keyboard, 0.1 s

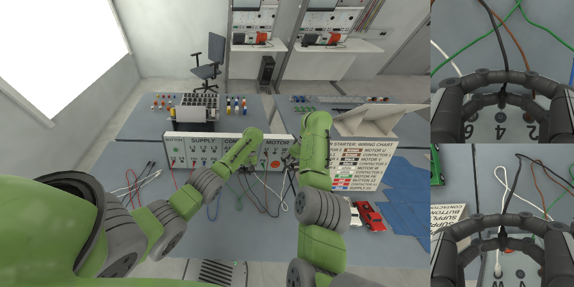R 366 602 343, -1 98 -21, -100 0 3, 0, tips 18 -6 129, 18 5 130, -18 11 130, -18 -11 130. L 164 719 389, 0 98 -17, -100 0 4, 0, tips 18 10 130, 18 -1 128, -18 -10 133, -18 12 134. Base. Head 14 50. Camera 1660, 0 77 64, 100 0 0

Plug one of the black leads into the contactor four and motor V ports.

L> d1 f2 w3 i1 q1
